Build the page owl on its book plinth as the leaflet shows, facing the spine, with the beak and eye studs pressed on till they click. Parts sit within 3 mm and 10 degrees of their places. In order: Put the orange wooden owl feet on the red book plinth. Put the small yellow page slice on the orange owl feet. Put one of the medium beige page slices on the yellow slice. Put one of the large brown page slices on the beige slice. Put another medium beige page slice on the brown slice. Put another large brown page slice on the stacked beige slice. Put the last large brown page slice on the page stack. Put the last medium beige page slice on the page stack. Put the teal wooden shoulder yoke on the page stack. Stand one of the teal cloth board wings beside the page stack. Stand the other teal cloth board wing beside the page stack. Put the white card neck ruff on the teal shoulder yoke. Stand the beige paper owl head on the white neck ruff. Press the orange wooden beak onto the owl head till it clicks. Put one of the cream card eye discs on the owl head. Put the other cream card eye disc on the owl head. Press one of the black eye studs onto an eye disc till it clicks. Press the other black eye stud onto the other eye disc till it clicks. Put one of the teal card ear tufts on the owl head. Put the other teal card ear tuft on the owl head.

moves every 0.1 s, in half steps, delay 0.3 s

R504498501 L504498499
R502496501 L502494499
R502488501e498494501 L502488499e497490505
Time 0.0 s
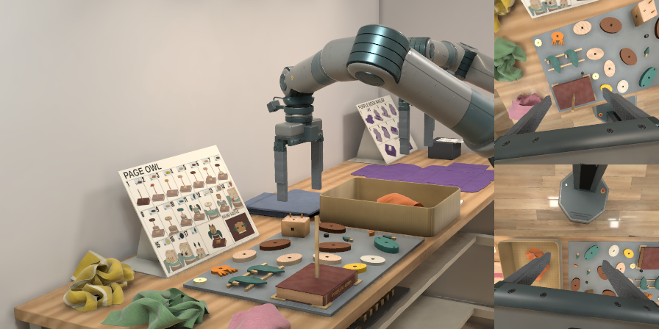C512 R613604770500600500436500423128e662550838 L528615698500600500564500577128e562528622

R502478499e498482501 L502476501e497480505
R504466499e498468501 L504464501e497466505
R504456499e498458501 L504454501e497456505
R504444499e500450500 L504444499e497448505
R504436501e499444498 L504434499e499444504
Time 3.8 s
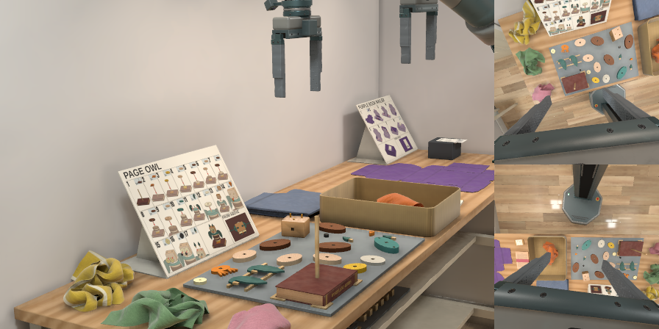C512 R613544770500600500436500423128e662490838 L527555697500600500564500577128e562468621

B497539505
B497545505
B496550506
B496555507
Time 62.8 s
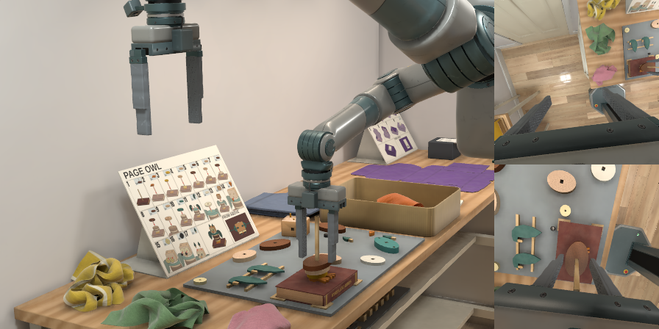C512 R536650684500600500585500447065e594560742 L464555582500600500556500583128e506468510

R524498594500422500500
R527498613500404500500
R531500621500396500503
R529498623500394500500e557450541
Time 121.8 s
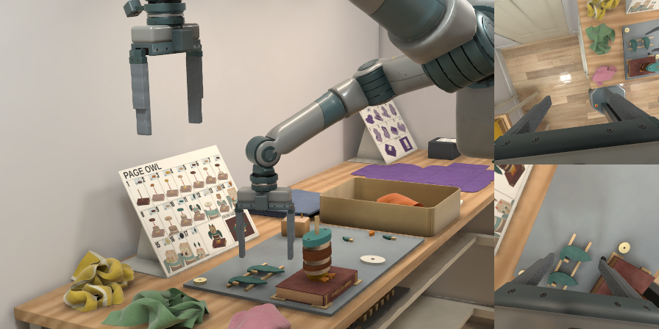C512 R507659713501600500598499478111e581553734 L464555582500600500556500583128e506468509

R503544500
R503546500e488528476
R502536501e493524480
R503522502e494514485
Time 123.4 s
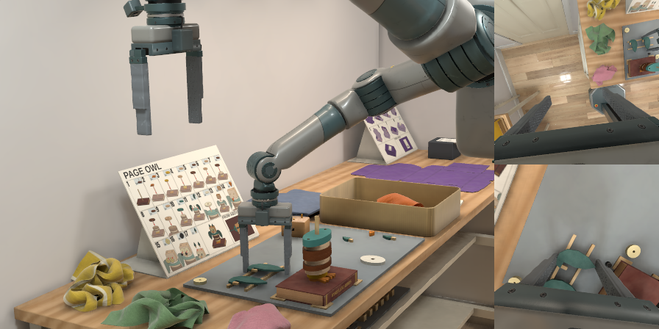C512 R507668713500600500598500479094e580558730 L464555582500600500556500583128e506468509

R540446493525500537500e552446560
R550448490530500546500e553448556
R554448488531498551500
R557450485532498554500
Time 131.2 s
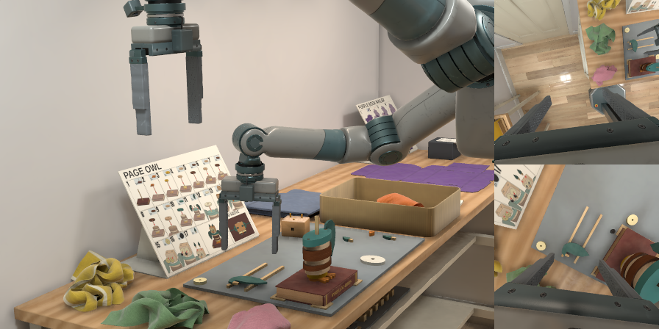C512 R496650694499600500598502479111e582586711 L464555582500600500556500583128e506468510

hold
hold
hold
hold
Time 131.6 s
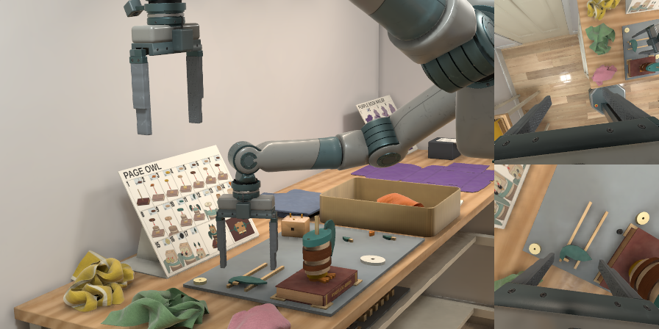C512 R496659694500600500598500479111e580587708 L464555582500600500556500583128e506468510

hold
R503502502
R502508501
R502522501
R503534500
R504544501
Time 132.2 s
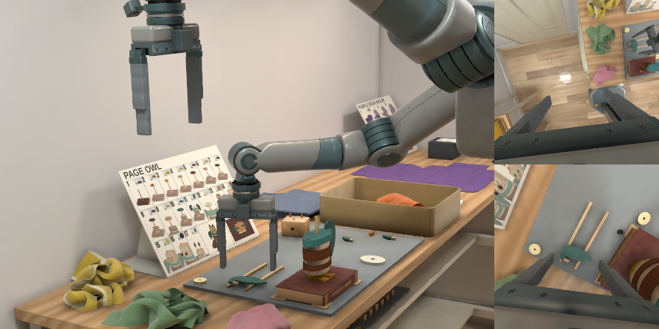C512 R496659694500600500598500479111e580587708 L464555582500600500556500583128e506468510

R504544501
R503534500
R503522500
hold
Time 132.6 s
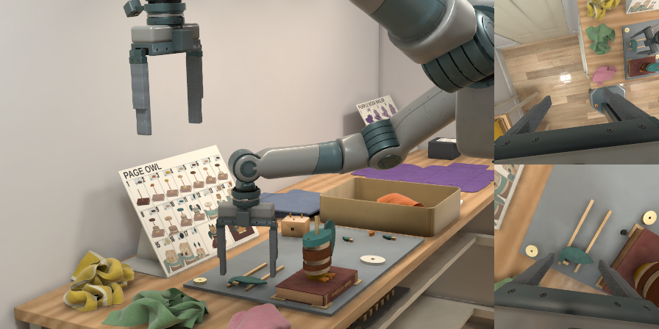C512 R495664694500600500598500479111e580588706 L464555582500600500556500583128e506468510

R504502501500500500460
R502498501500500500460
R502498501500500500460
R502496501500500500490
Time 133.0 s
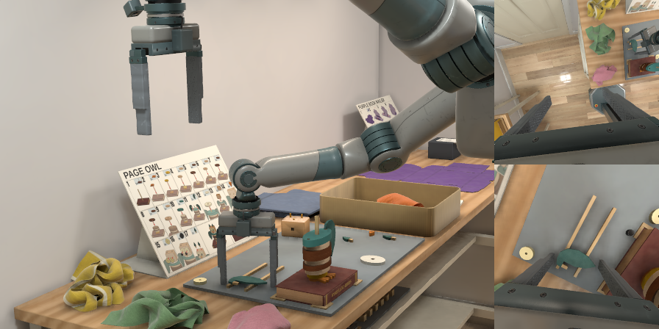C512 R495670694500600500598500479111e580589704 L464555582500600500556500583128e506468510

R503496500500500500490 L503498500
R503486500500500500490 L502498494501498498500
R503472500 L500500480504494498500
R504448501 L492504451509484494500
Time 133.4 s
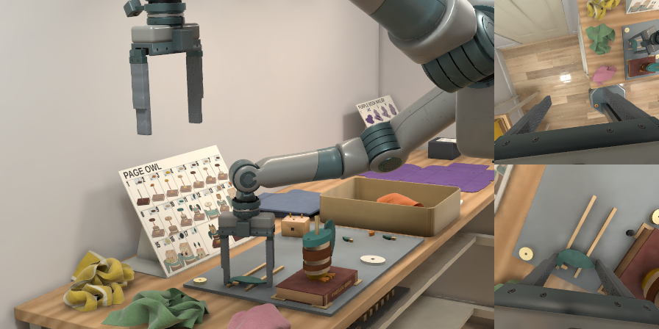C512 R495670694500600500598500479094e580589704 L464555582500600500556500583128e506468510

R507428498499496502500 L485510421517476491500
R514416491498482503500 L484522399524468485500
R523410483494464505500 L487532395529466482500
R536392472487436510500 L498548408531468479500
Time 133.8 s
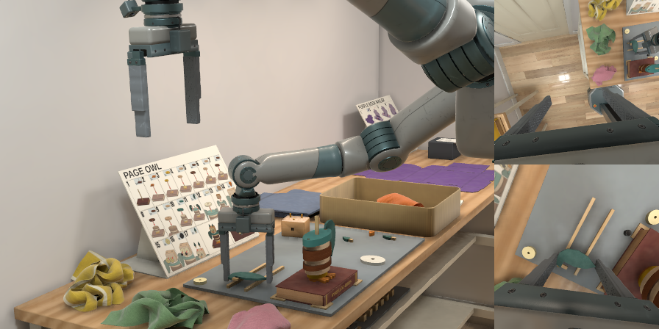C512 R495666694500600500598500479094e580588706 L463555579501600502553498585128e507470506

R548372466483416515500 L504558425533470477500
R559356462484402521500 L512570449532476474500
R564350459485396523500 L516578469533480473500
R564348456487394527500 L520584490536484472500
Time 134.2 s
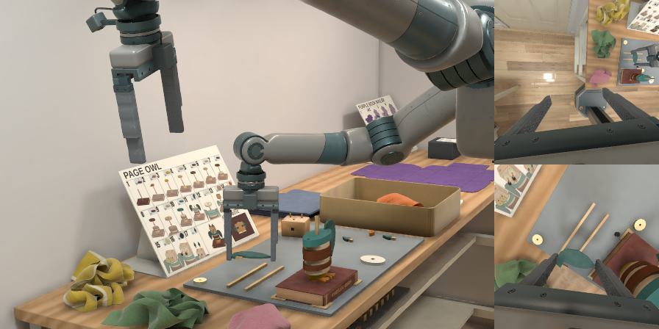C512 R498651691497600497600503497094e584586713 L460561561509598520535478591128e512490486

R561352456488396529500 L522586507536488472500
R556380460491408528500 L523576523531492476500
R548410466494420528500 L523562533526496479500
R543436470495430526500 L521552539522498484500
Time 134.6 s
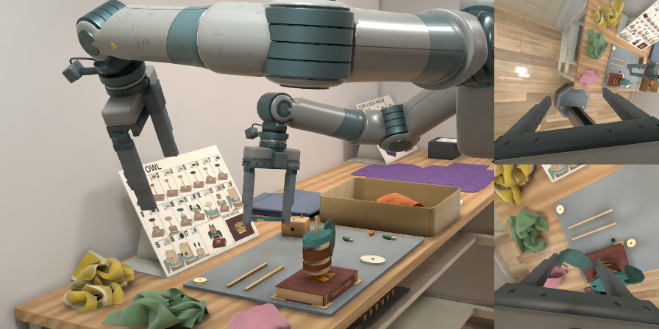C512 R508626685488598484583519553094e592580728 L462574555520589542517455588128e516517475

R537454475496440525500 L520546543521498486500
R533472477496450522500 L519542547520500487500
R529486479497456520500 L518538552518502486500
R527494481498460519500 L517536553518504486460
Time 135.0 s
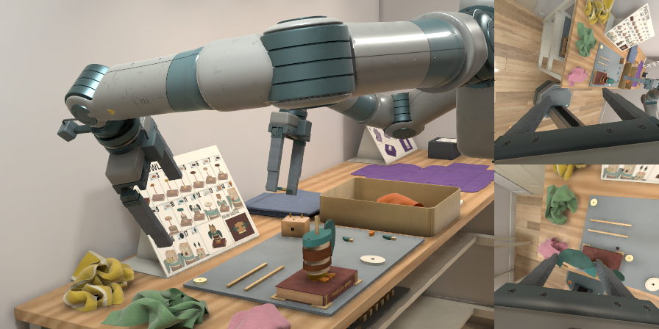C512 R517608678482595473542532585094e598575736 L465586559530576557507438578128e516518476

R520496487499470514500 L517530556517504488460e447478560
R514498491498482509500 L517526556516504489460e449496557
R509498494499490504500 L520522556514506491460e458518546
R508498496499492504500 L520520553513506493460e467538533
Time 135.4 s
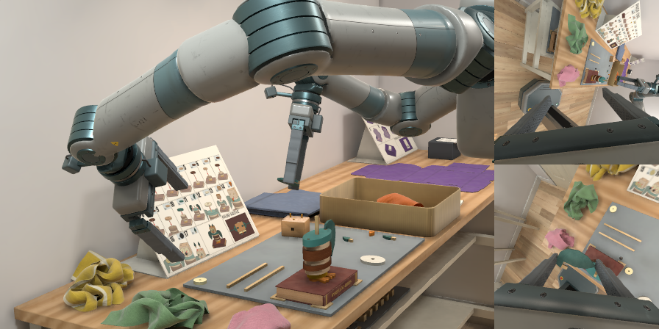C512 R521605674479592467512536592094e603575739 L468594568538566565502429571120e508512484

R507498498 L517514541509504494477e480536520
R506498499500496503500 L512506524e489522512
Le496508505
hold
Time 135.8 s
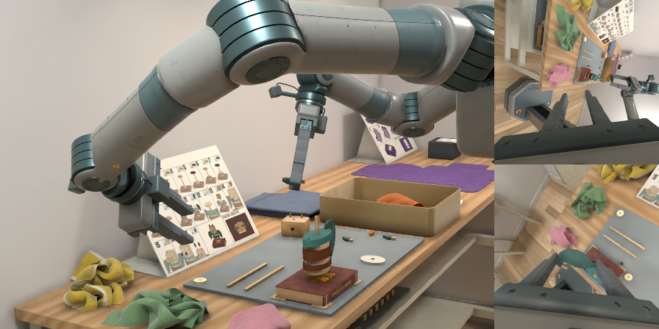C512 R523604673478591464502537593094e605575740 L470599578544558569500423564044e501513491

hold
hold
R503498500
hold
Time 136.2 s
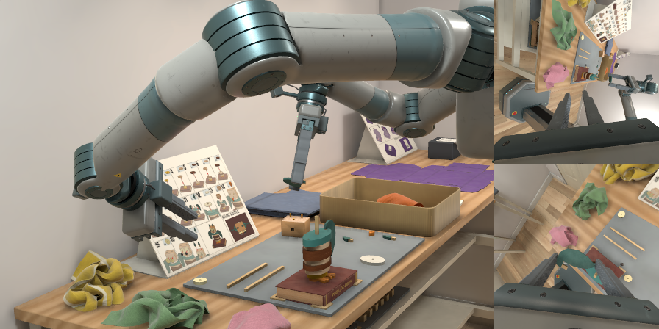C512 R523604673478591464500537593094e605576740 L471600581545555570500422562030e500516492

L506496499
hold
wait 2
L504498501
hold
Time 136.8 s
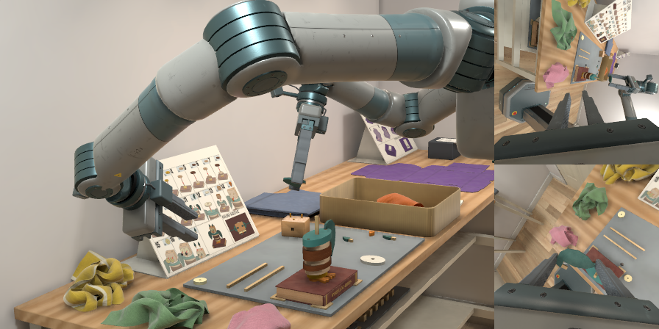C512 R523604673478591464500537593094e605576740 L472600581545555570500422562030e500516492

L504496501
L501488496500498500500
L498476489
L491442466502492501500
L485404441502484501500
L482386418504478501500
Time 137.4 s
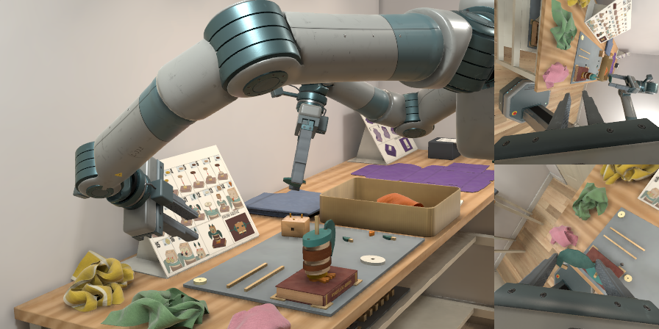C512 R523604673478591464500537593094e605576740 L472599581545555570499422562030e501516491

L488390410506476499500
L495426418508478496500e581578434
L501466433510478493500
L508504453513482490500
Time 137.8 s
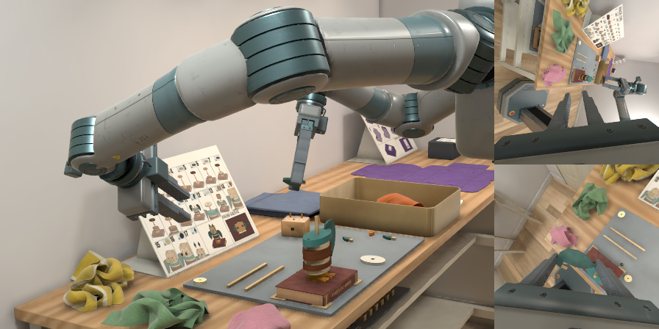C512 R523604673478590464500537593094e605576740 L469586572539555574495421562030e511520480

L515526471516484489500
L519536492517488488500e528546489
L524542508520490487500e518546496
L527542531520496487500e505548506
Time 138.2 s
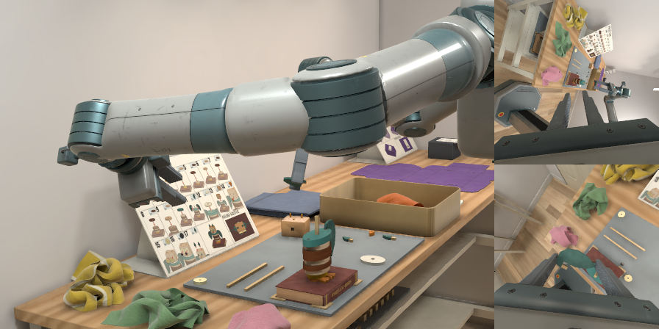C512 R523604673478591464500537593094e605575740 L468578560530550581485418556030e525534469

L528544549520498487500e495558516
L528536569520504487500e482560527
L529532580518506489500e479570534
L531522591519510489500e482598547
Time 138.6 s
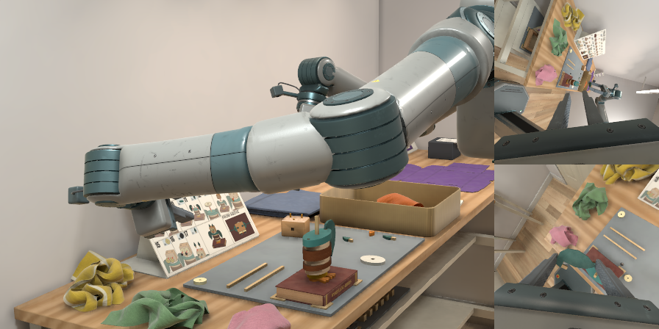C512 R523604673478591464500537593094e605575740 L471585560528538588475414545030e529542468

L534516604517512491500e487634566
L536508621519516492500e480642585
L538502635519522492500
L539500646518526493500
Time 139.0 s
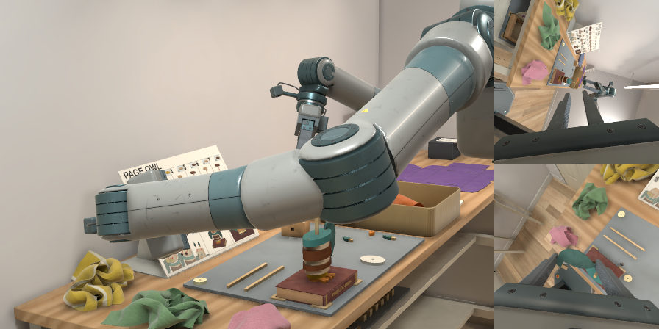C512 R523604673478591464500537593094e605575740 L475592573533526591470412536030e527554473

L542496653515528497500
L547494656516532499500
L552494656513534503500
L553494654511536506500
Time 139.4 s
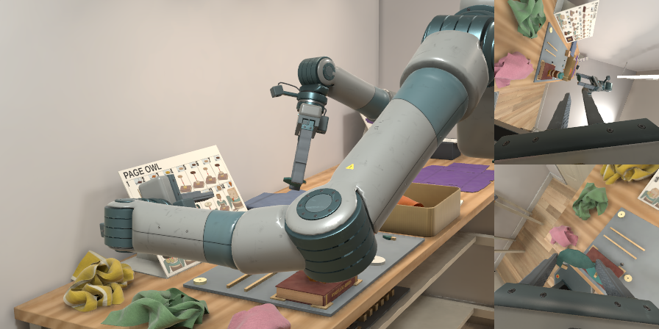C512 R523604673478591464500537593094e605575740 L481593595545513588469410529030e522577489

L557496649506538509500
L558498642503540512500
L559500633501542516500e442500665
L559502623499542522500e440478658
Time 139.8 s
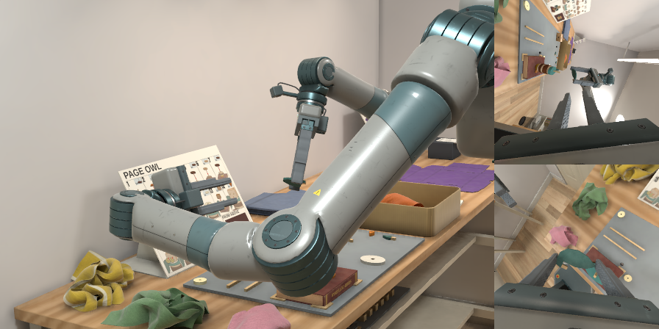C512 R523604673478591464500537593094e605575740 L489593622562506578475407527030e512590514

L558502612496542525500e443462650
L552504600494542528500
L544506584490538530500
L537506566490532530500
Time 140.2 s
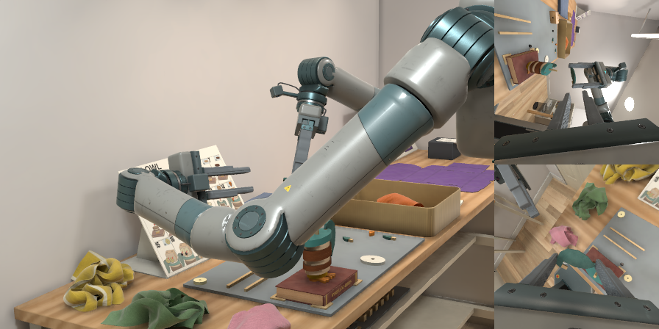C512 R523604673478591464500537593094e605575740 L498593646579511560490405531030e503591542

L529506545492522524500
L525506527495514516500
L523506515
L526506509
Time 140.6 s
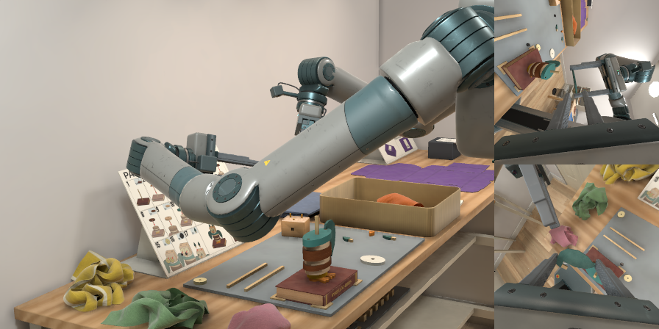C512 R523604673478591464500537593094e605575740 L506594662588527539513407535030e495584565

L522506507
L518504503
L510500503
hold
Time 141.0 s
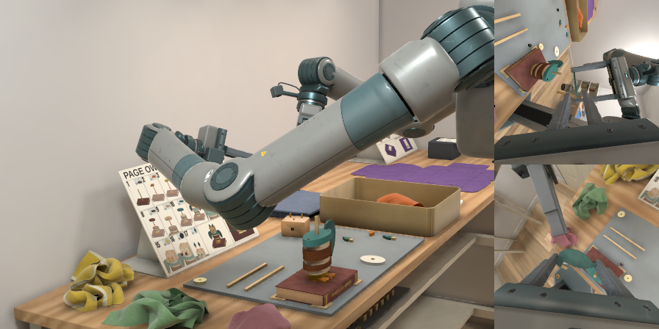C512 R524604673478591464500537593094e605575740 L510596666588534533522409536030e495582571

hold
hold
hold
hold
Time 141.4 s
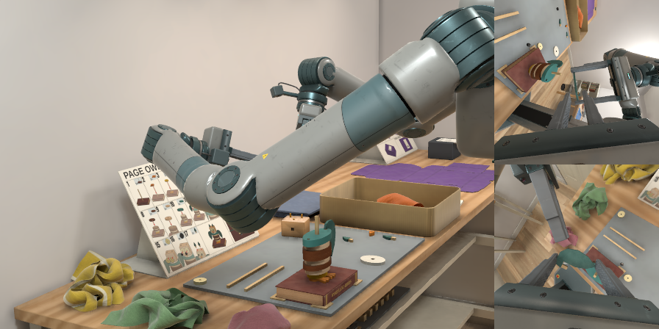C512 R524604673478591464500537593094e605575740 L512596666588534533522409536030e496583571

L502498497
hold
hold
L501498498
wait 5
L504500501498500499500
L510504503497502498500
L524508508
L537512514
L546514515
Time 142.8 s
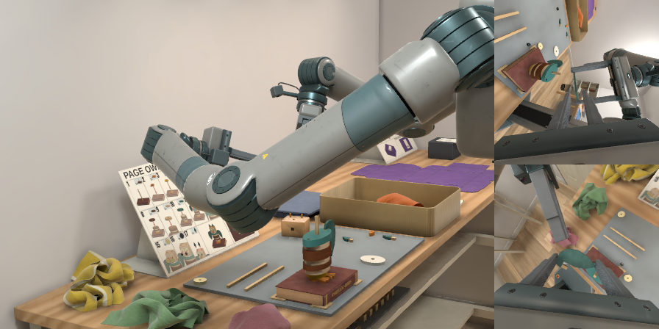C512 R524604673478591464500537593094e605575740 L512597666588534533522409536030e496583571

L547514514
L537512511
L525506507
hold
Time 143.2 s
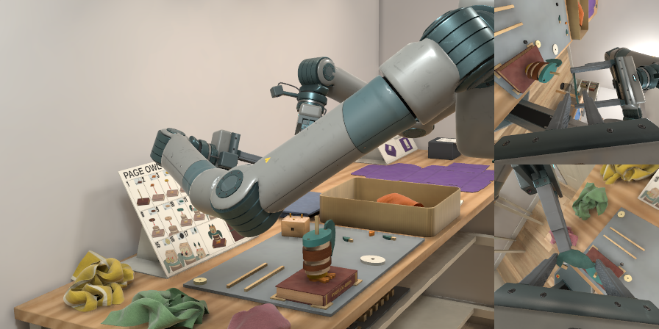C512 R524604673478591464500537593094e605575740 L518599669589534532521409537030e497585572

hold
hold
L501500498500500500470
hold
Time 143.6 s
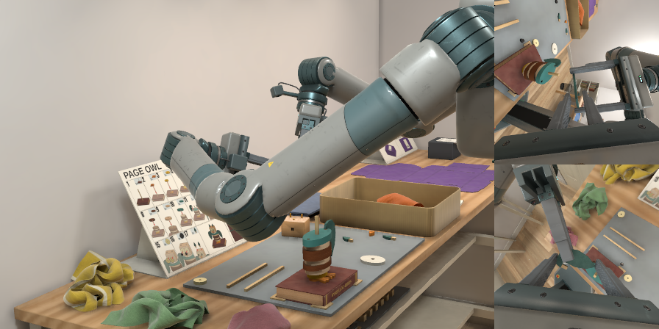C512 R524604673478591464500537593094e605575740 L522600670589534532521409537030e499588572

hold
L503498500
hold
hold
R501498498500500500517
